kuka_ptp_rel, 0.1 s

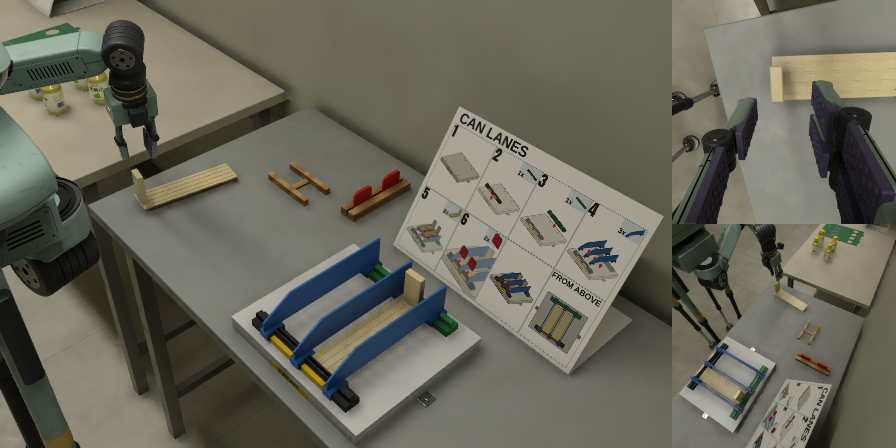R joints -103 111 56 130 63 105 -113, 488 191 154, 4 21 -98, 98 -19 0, 39. Torso joints 586. Base. Camera -15 -959 966, 51 57 -64, 75 -66 1

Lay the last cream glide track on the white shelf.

PTP_REL {A1 -0.50, A2 -0.23, A3 -0.11, A4 0.32, A5 0.37, A6 -0.04, A7 0.12}
